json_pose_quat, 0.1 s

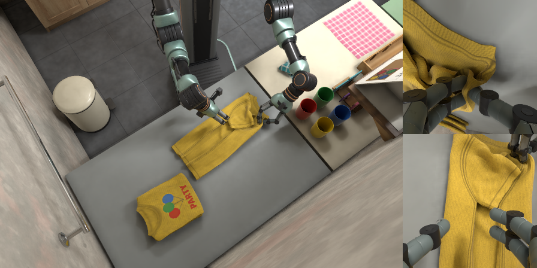R 575 -124 95, 0 43 -90, 87 45 22, 46, tips 0 -32 146, 12 31 147, -12 31 147. L 632 60 33, 22 -63 -75, 74 61 -29, 0, tips 0 7 142, 12 -10 146, -12 -10 146. Base. Camera 1005 -327 1197, -31 10 -94, 28 96 1
{"right": {"position": [0.575, -0.124, 0.095], "rotation": [0.111, -0.488, -0.845, -0.191], "gripper": 0.046, "thumb": [0.000, -0.032, 0.146], "index": [0.012, 0.031, 0.147], "middle": [-0.012, 0.031, 0.147]}, "left": {"position": [0.632, 0.060, 0.033], "rotation": [0.234, 0.355, 0.865, -0.266], "gripper": 0.000, "thumb": [0.000, 0.007, 0.142], "index": [0.012, -0.010, 0.146], "middle": [-0.012, -0.010, 0.146]}, "base": [0.000, 0.000, 0.000]}

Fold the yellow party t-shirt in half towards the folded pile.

{"right": {"position": [0.575, -0.123, 0.095], "gripper": 0.047, "thumb": [0.000, -0.033, 0.146]}, "left": {"position": [0.637, 0.053, 0.033], "rotation": [0.236, 0.347, 0.869, -0.264], "thumb": [0.000, -0.011, 0.132], "index": [0.012, 0.007, 0.138], "middle": [-0.012, 0.006, 0.138]}, "base": [-0.004, 0.015, -0.016]}
